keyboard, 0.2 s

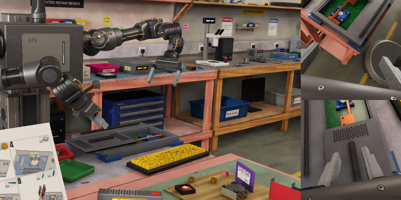R -159 423 1482, 54 71 46, 64 0 -77, 39. L 66 325 1862, -29 74 -60, -90 0 43, 110. Camera 1327, 1 22 98, 100 -5 0

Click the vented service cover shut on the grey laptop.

R> f15
